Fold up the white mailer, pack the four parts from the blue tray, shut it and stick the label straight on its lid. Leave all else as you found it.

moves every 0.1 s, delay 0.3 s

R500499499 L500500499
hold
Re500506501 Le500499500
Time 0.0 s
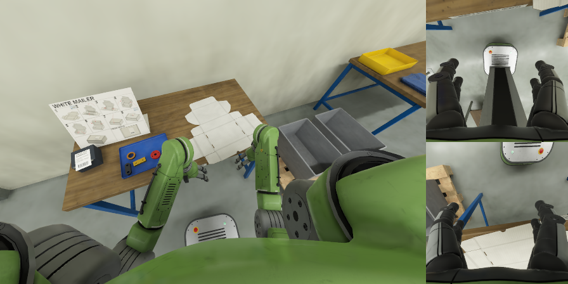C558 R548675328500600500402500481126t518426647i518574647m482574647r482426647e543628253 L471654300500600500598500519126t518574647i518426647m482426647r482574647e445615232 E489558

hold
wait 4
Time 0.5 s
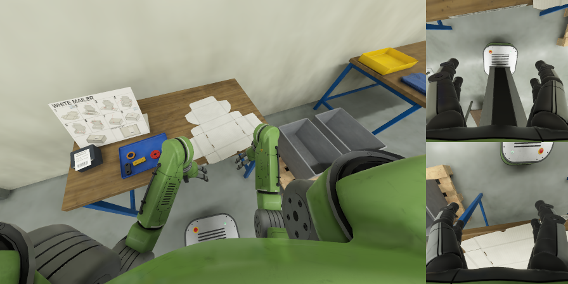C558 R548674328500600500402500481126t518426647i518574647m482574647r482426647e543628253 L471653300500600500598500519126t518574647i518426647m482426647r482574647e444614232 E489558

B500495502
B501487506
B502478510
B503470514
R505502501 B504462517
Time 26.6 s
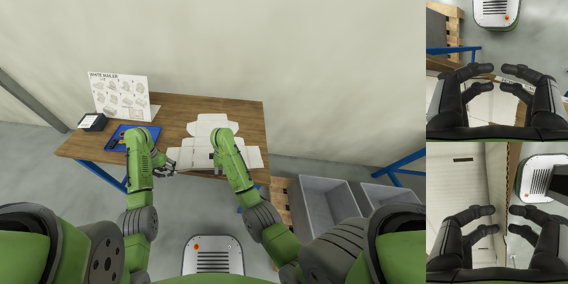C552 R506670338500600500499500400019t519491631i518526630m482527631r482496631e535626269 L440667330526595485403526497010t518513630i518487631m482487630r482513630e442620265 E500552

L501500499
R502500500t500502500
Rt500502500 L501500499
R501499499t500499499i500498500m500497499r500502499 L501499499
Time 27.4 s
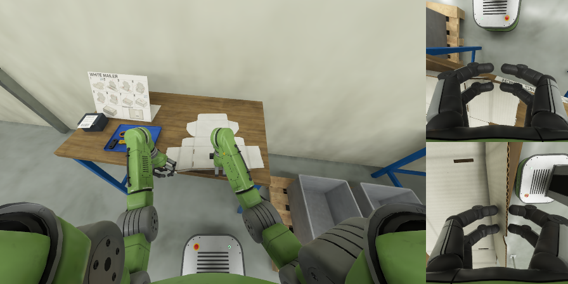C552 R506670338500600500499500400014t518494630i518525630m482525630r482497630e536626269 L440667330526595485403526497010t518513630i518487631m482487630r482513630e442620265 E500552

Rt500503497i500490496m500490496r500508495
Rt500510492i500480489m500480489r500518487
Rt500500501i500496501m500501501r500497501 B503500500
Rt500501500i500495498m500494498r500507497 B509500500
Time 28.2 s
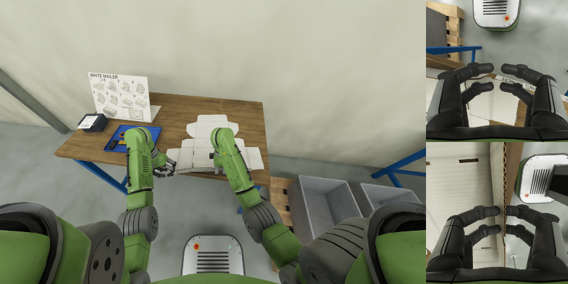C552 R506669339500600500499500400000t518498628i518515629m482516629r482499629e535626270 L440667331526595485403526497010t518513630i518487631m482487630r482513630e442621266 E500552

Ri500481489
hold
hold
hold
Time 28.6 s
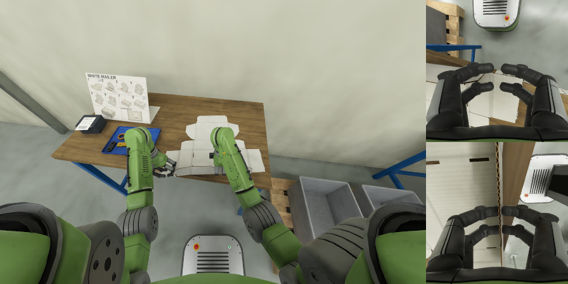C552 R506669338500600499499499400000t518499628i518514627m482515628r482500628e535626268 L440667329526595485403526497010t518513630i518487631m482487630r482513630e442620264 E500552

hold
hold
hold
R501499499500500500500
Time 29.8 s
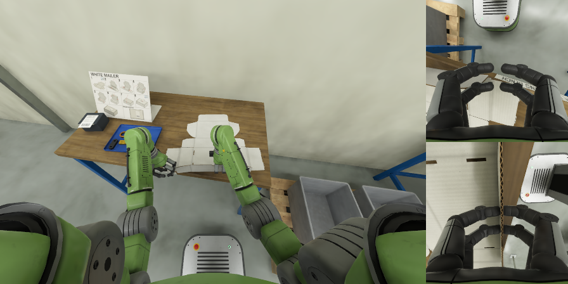C552 R506669341500600499498499400000t518499628i518514628m482514628r482500629e535625272 L441667330526595485403526497010t518513630i518487631m482487630r482513630e442620266 E500552

R500500502
hold
hold
hold
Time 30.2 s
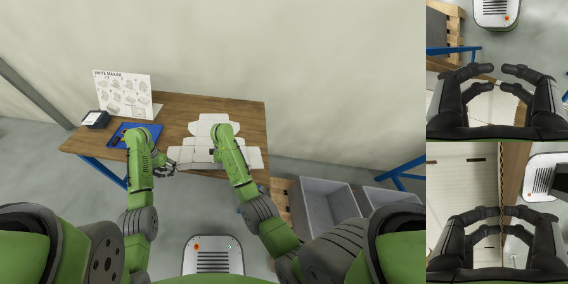C552 R506669344499600500497500400000t518499628i518514628m482514628r482500629e534625275 L440667330526595485403526497010t518513630i518487631m482487630r482513630e442620266 E500552

Rr500522481
hold
hold
hold
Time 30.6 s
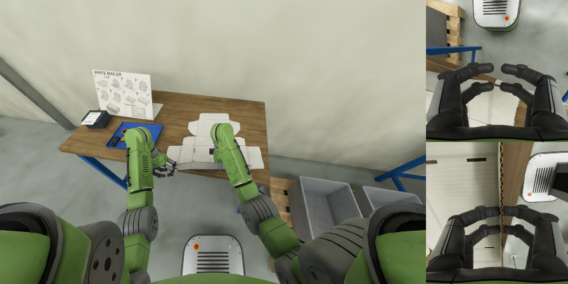C552 R506669344500600500497500400000t518499628i518514628m482514628r482500629e534625274 L441667330526595485403526497010t518513630i518487631m482487630r482513630e443620265 E500552

hold
R500504498e500499501 L506518504498501500500e500507507
R500508496e500498499 L512533510495501500500e501510516
L514530525e500504529
R501508497 L513515539
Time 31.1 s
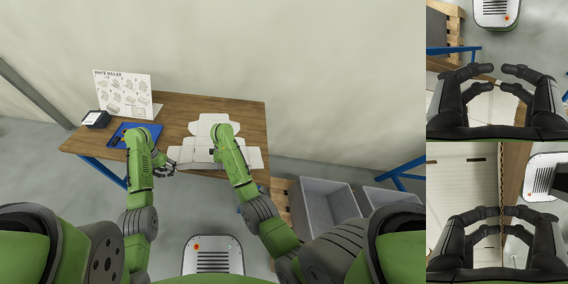C552 R506669344499600500497500400000t518499628i518514628m482514628r482500629e534625274 L441667330526595485403526497010t518513630i518487631m482487630r482513630e442621266 E500552

L517506546503500500500
L523501545505500500500
Ri500480488r500521483 L529499541507500500500m500499500
L534498536508499500500
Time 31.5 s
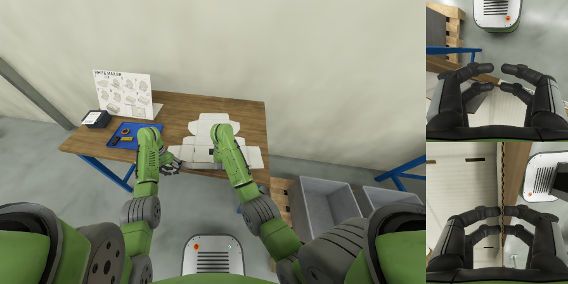C552 R506669344499600501497501400000t518499627i518514628m482515628r482500628e534624274 L446677342526594479403526496010t518513630i518487631m482487631r482513630e442622281 E500552

L540498525509499500500
L544498512509499500500
Re500509500 L542499491510500500500i500499500e510507493
L536500476509500500500
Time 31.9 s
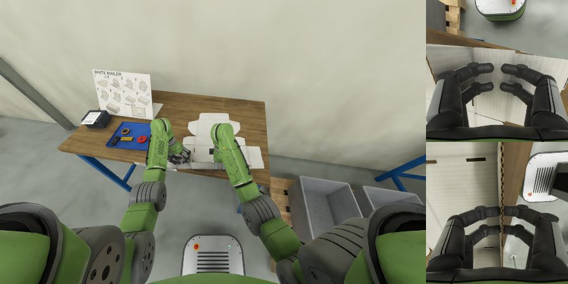C552 R506669344499600501497501400000t518499627i518514628m482515628r482499628e534623274 L458678357526596487403526498010t518513630i518487631m482487631r482513630e446623288 E500552

L521500478
L509498492503500500500t500502500i500497500m500498500r500502500
L503489515i500497500
L503479529t500503500i500496500m500498500r500503500
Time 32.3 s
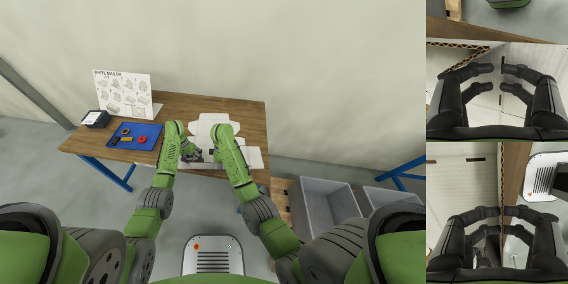C552 R506669344499600501497501400000t518499627i518514628m482515628r482500628e534625274 L472678355526597497403526501010t518513630i518487631m482486631r482513630e450626280 E500552

Re500502499 L500466529t500505500i500493500m500495500r500506500e501484531
L495459522t500502500i500497500m500498500r500503500
L487460523500500499500t500506500i500494500m500493500r500507500
L481467528t500511501i500490500m500489500r500511500
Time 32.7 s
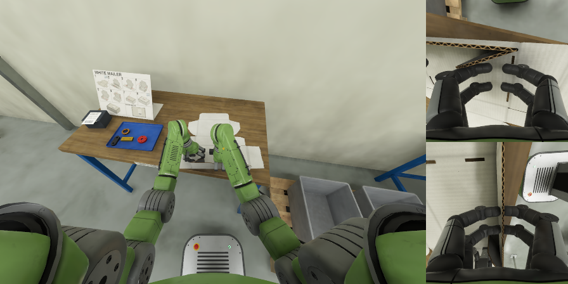C552 R506669344499600501497501400000t518499627i518514628m482515628r482500628e534625275 L475673359526597500403526502015t518515630i518484631m482485631r482515630e452625283 E500552

R501503497 L475477534500500498500t500515503i500485503m500484503r500515503
R501498498 L472485538t500514508i500484510m500483510r500517510
R503494499500500504500 L470491540501499498500t500510509i500488510
R506489499500500508500 L470495538501499498500i500494506
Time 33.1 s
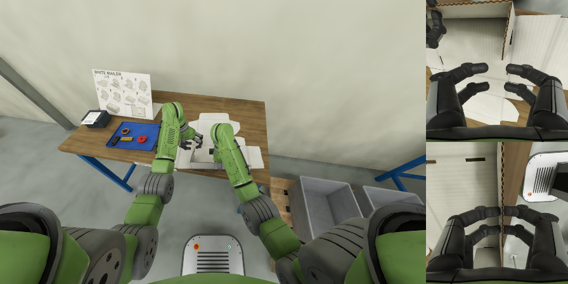C552 R506668344499600501497501400000t518499627i518514628m482515628r482499628e534624274 L469657371527596499404527502035t518526631i518475631m482475631r482525631e449613298 E500552

R507487498500500510500 L474509532501500497500
R507487497500500510500 L479521526501500497500t500502501
R505492498500500507500 L488520515t500501500
L495508506502499499500t500500499
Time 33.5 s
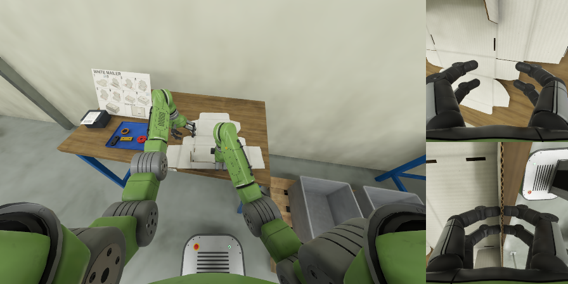C552 R507666343493600501497500400000t518499628i518514628m482514629r482500629e537624271 L458654386530595498405530501062t518538640i518460641m482461640r482540640e443602311 E500552

hold
L501500498t500501500
L501502498
L502514498
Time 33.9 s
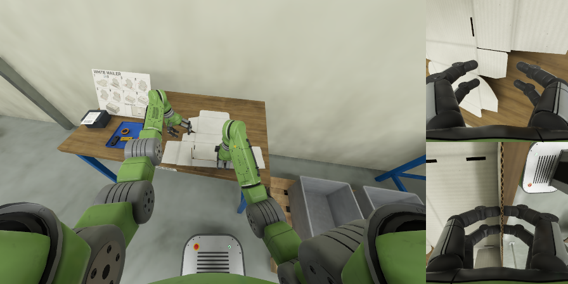C552 R508663343485599501497500400000t518499628i518514628m482514629r482500629e538625271 L453660392533594498406533501063t518539641i518460641m482460641r482540640e440599315 E500552

L505526498
L511529498
R500500499 L518523498
R498504499500500497500 L527512498
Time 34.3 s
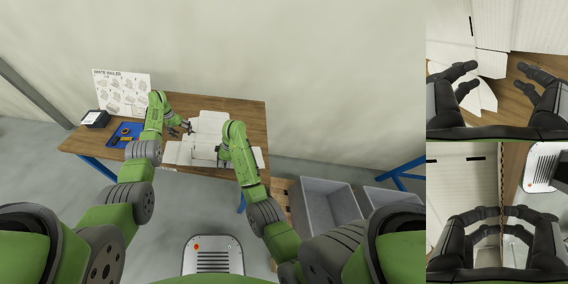C552 R508663343485599501497500400000t518499628i518514628m482514629r482500629e538625271 L453664392533594499406533502063t518540641i518460641m482460641r482540640e441602315 E500552

R496508498499500493500 L532503497
R494511498499500491500 L525494498501500501500
R493511499500500491500m500480486r500522481 L517488498500500502500
R495511499 L516484498500499505500t501498500
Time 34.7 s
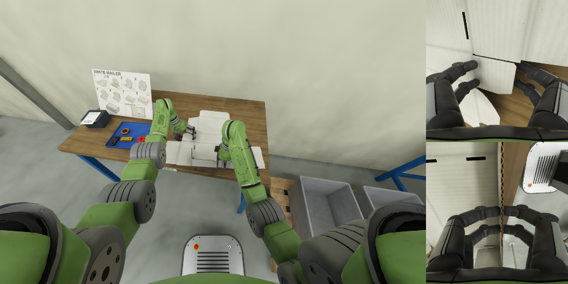C552 R508664343487599501497500400000t518499628i518514628m482514629r482500629e538625271 L460672391533594499406533501063t518540641i518460641m482461641r482540640e444604315 E500552

R498509499 L521481498500500508500
R500508498 L527486498500500511500t501498500
L532491499500500512500
L534500499500500513500t500498500
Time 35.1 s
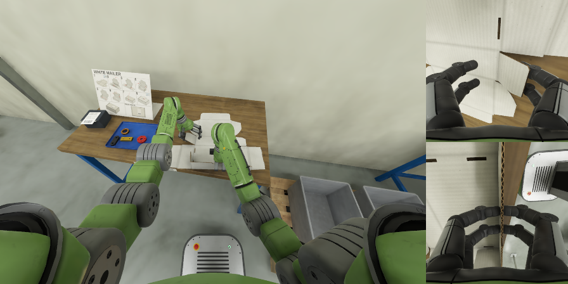C552 R506668343499600500496500400000t518500628i518514628m482514628r482499629e535624273 L468668392530596500404530501064t518541641i518460641m482461641r482540640e449604314 E500552

R501507498499499499500 L534506500500500513500
L530513499500500511500t499498500e529480507
R500507498 L526517500500500509500
L520519499500500506500
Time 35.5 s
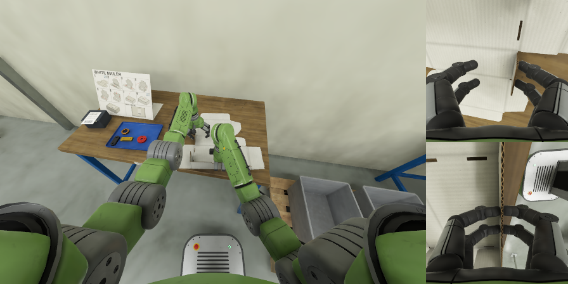C552 R506668344498600501496501400000t518500627i518514628m482514628r482499629e534625274 L480665392514599500401514501064t519540641i518461641m482461641r482540641e459601316 E500552

R500507498500499499500t500507495i500484492m500484491r500517487 L515518498t500498500e514473510
R500505498t500502498i500494497m500494497r500507496 L507511498501500500500t500499500e505483506
R500503498t500499500i500500501m500500501r500501500 L501503499t500501500e501497500
R500502498t500499500i500501500m500501500r500499500 L494490500501501500500e494528489
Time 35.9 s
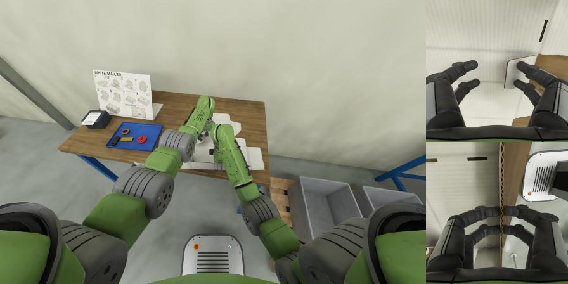C552 R506669344498600500496500400000t518500627i518514628m482514628r482499629e534625274 L490672392500600499400500501063t518539641i518461641m482461641r482540641e469592320 E500552

R500501498t500498500i500502500m500502500r500498500 L490481497500502500500e491543483
R500499498t500497500i500502500m500502500r500497500 L487476493500503500500e490537484
Rt500492501i500506501m500506501r500492501 L487474492500503500500e491520489
R501497499t500485502i500513501m500511501r500483501 L487472488501509500500e492517489
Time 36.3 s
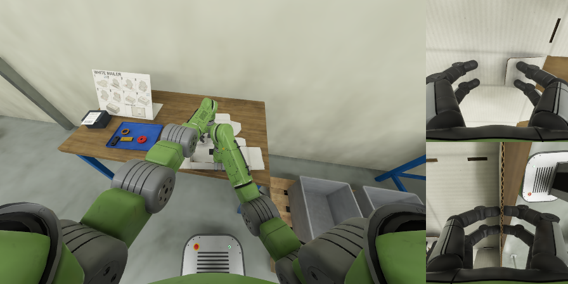C552 R506669343499600500497500400001t518498627i518515628m482515628r482499629e534625273 L492674391500600500400500502063t518539641i518461641m482461641r482540641e470592319 E500552

R501496498t500486503i500510502m500510502 L487472484501515500500e492517487
R501479497500501500500r500490501 L488473481502519500500
R502462495500502500500i500501501 L490475481502519501500t500498498i500502497m500502497r500497497
R511461494500507501500i500499501 L492480480501520501500t500494493i500508490m500508490r500492490
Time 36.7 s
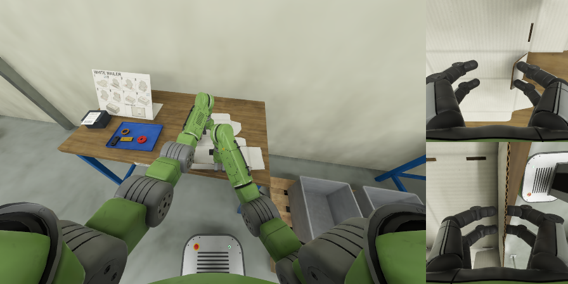C552 R506669343499600500497500400015t518490629i518521629m482521629r482491629e534625273 L487664389500600501400500509063t518540641i518461641m482461641r482540641e467605313 E500552

R521472493500513502500t500505500m500498500r500502500 L495483480500520501500t500489492i500505498m500505498r500495498
R527487493499517503500t500505500i500493500m500492500r500504500 L498489478500520501500t500491498i500512499m500512499r500489499
R529496494499519503500t500503500i500488500m500488500r500505500 L501493477499520501500t500503501i500502496m500502496r500498496
R530502494498519503500t500501500i500488500m500488500 L503497476499520501500t500504498
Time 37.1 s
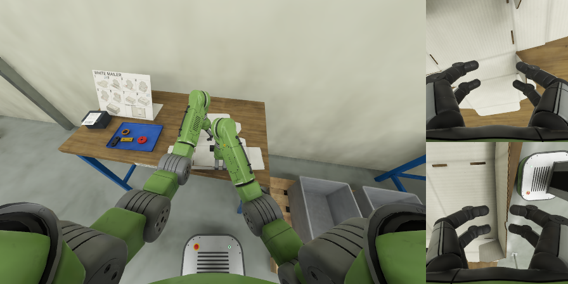C552 R508658341499600501493501400030t518481631i518527630m482527630r482481630e535620272 L483655382500600505406499535057t518537638i518464637m482464637r482536637e464612306 E500552

R529503494498519503500i500495500m500495500 L505499476499520501500t500502496m500498496r500502496
R528503494498519503500t500501500i500496500m500496500 L506501474498520501500t500498496i500500499m500500499r500500499
R528503493498518503500t500497500i500499500m500499500 L506501474498520502500t500496498
R528503493498518503500t500500498i500494497m500494497r500505498 L506502475499520501500t500496500i500508498m500508498r500492498
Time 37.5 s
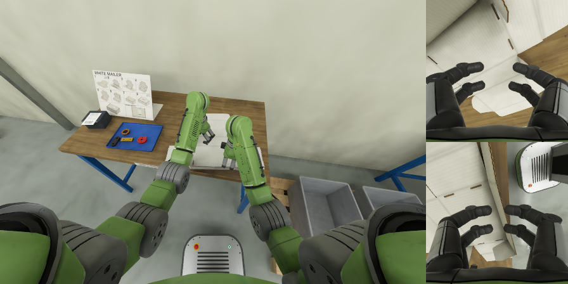C552 R520656339494600500465498406014t518485631i518516631m482516631r482486630e541620268 L483652372501600505421497562047t518533634i518470631m482470631r482530631e463616298 E500552

R527503494498518503500t500501500i500499500m500499500r500501501 L506502475499519501500t500490497i500517493m500517493r500483493
R525503494497518502500t500503499i500497499m500497499r500502499 L506502475498519501500t500499499i500499500m500499500r500501500
R522504494496518502500t500505498i500494497m500494497r500506497 L506501475498520501500t500502500
R520505495495518502500t500501501i500501501m500502501r500499501 L505501475498520500500
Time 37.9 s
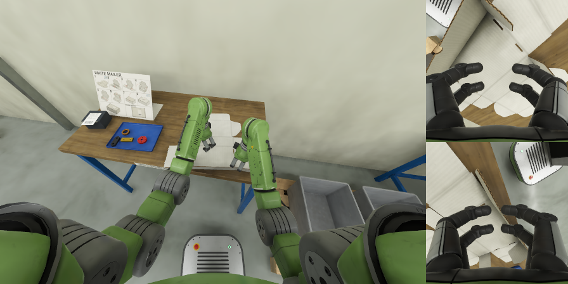C552 R532657337489599500442494419011t518485630i518512630m482512629r482488629e545623265 L485653362500600504442497581039t518529631i518474630m482474630r482526630e463618290 E500552

R518505495495518502500 L506502475499519500500
R516505494495518502500 L506502475499519500500
R515505494494518502500t500499500m500502501 L506503475499519500500
R514506494493518502500i500501500r500499500 L506510475498519500500
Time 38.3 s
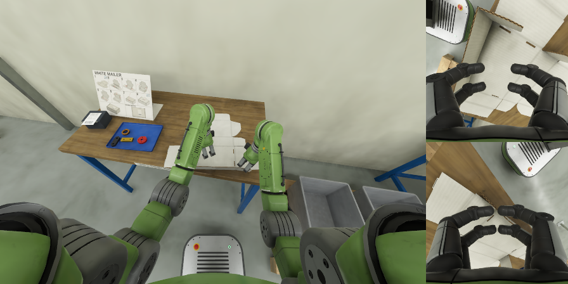C552 R540659335485599498426488434004t518489629i518509628m482509628r482491628e547623264 L488653354500600502464498593040t518529631i518472630m482472630r482528630e463618284 E500552

R514505495493517501500 L505520477498518501500t500495500i500502500m500502500r500498500
R513506494493517501500 L503535485499513501500t500492500i500505500m500505500r500495500
R513505495493517501500 L501546493
R513506495493517501500 L500535498t500497500i500505500m500505500r500495500
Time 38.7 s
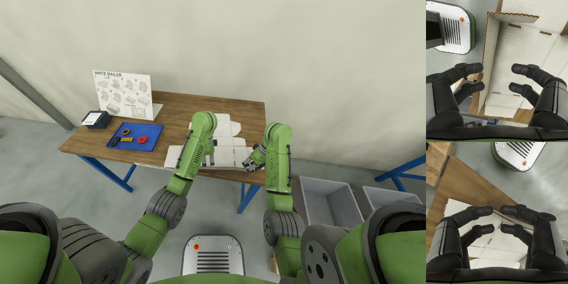C552 R547661333480598493411480460010t518487630i518513631m482513631r482487631e549622264 L491656343500600501493499600042t518529631i518471630m482471630r482529630e461620275 E500552

R514505495493517500500 L500514499500500499500i500505500m500505500r500495500
R514505494493517500500 Li500505500m500505500r500495500
R513505494493517500500 Lt500498500i500505500m500505500r500495500
R508503495495511500500 Lt500497500i500505500m500505500r500495500
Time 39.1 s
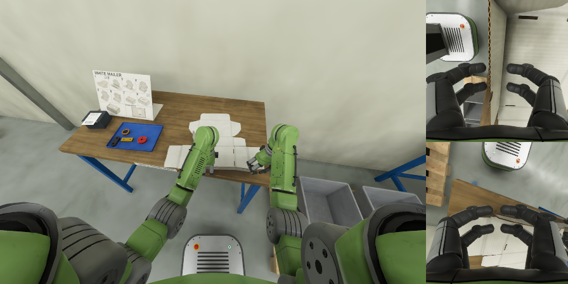C552 R552663331477597489405475481010t518487630i518513631m482513631r482487631e551620264 L491670340499600500502500600030t518522631i518476630m482476630r482524630e461628272 E500552

Lt500497499i500505500m500505500r500495500
R500500499 Lt500496499i500505500m500505500r500495500
R499500499500500500500 Lt500496500i500505500m500505500r500495500
Li500505500m500505500r500495500
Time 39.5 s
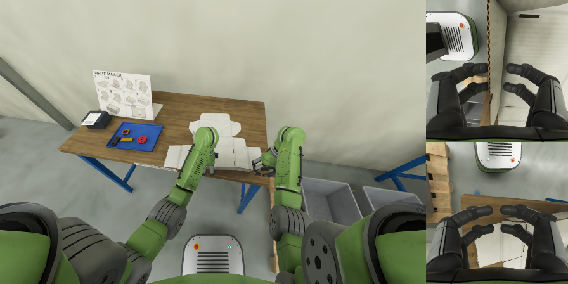C552 R557665329474595486403474505010t518487630i518513631m482513631r482487631e552619265 L491671340500600500502500600022t518520631i518482630m482482630r482518630e460628272 E500552

Lt500496500i500505500m500505500r500495500
Lt500496500i500505500m500505500r500495500
Lt500496500i500505500m500505500r500495500
Lt500496500i500505500m500505500r500495500
